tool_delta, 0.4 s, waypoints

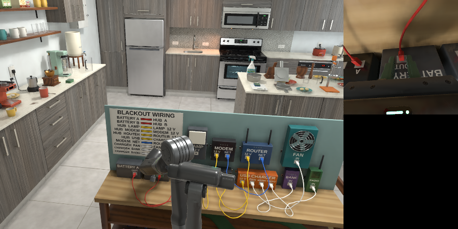R -55 919 1235, 7 86 50, -99 0 13, 25. Base. Camera 983, 1 40 92, 100 -2 0

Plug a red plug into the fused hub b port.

R505436467515500527495 B500500500
